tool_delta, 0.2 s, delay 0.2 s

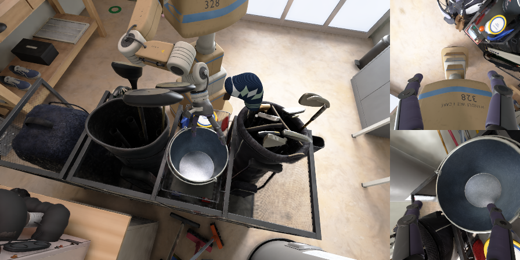R 63 609 270, 21 75 -63, -68 58 46, 126, tips 0 -74 146, 0 74 147. L 235 336 734, 0 100 0, -84 0 -54, 126, tips 0 75 146, 0 -74 147. Camera 1612, 2 90 44, 100 -3 0

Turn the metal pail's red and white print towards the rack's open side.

R514525551488509470500t500500500i500500500 L500500500500500500500
